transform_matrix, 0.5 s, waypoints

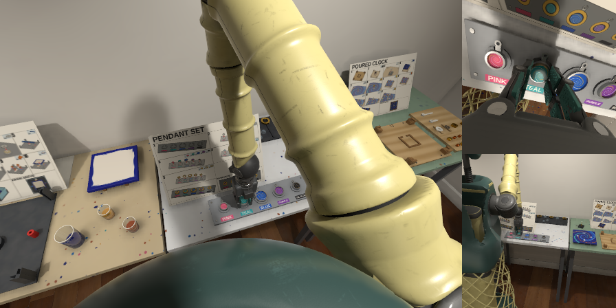R 489 -178 865, -1 -1 -100, 2 -100 1, 33. Base. Head -16 51. Camera 123 -21 1639, 60 -17 -78, -28 -96 0
matrix: 1.000 0.016 -0.005 0.489 0.016 -1.000 -0.014 -0.178 -0.006 0.014 -1.000 0.865; gripper: 0.033
base: 0.000 0.000 0.000
head: -0.282 0.892

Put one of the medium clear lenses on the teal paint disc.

matrix: 1.000 0.016 -0.006 0.489 0.016 -1.000 -0.014 -0.178 -0.006 0.013 -1.000 0.871; gripper: 0.048
